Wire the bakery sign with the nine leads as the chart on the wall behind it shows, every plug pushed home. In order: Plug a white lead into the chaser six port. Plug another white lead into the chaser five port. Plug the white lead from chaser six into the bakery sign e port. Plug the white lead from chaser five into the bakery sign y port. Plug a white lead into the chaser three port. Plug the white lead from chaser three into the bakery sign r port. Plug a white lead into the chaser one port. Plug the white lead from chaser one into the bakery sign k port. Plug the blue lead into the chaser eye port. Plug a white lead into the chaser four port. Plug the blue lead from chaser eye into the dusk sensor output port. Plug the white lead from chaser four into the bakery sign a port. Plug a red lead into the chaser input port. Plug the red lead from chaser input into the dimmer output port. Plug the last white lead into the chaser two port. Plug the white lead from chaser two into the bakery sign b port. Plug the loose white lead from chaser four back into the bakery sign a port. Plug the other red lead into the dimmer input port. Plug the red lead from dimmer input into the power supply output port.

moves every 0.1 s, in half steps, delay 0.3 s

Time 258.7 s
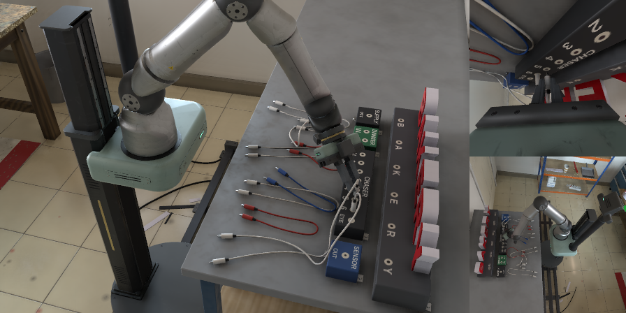C540 R568717473536569437588497548011e499600496

R500504500496500501500
R500510500494500502500
R500514500
R500514500
R500516500
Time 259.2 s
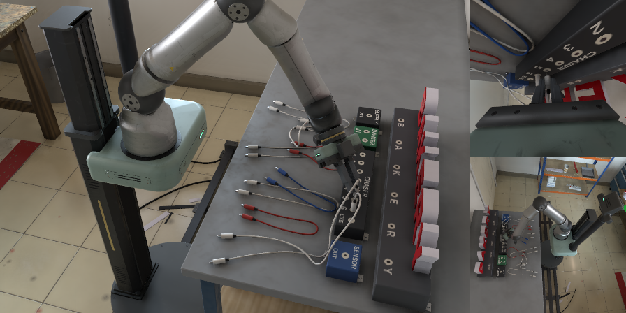C540 R568718473536568436588499548011e500601496

R500520500
R500520500
R500520500
R500516500
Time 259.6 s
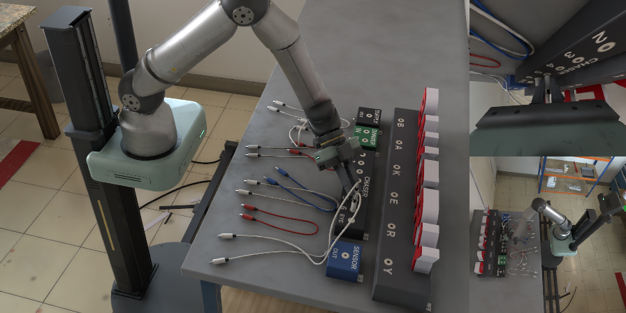C540 R568720473536567435588499548011e502603496

R500514500
R500508500
R500500500
hold
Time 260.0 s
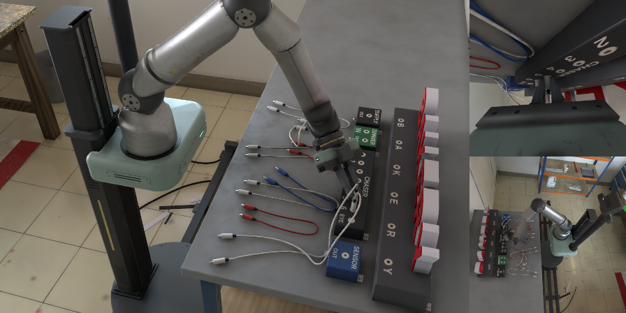C540 R568721473536566434588499548011e504604496

R500498500
hold
hold
R500498500500500500514
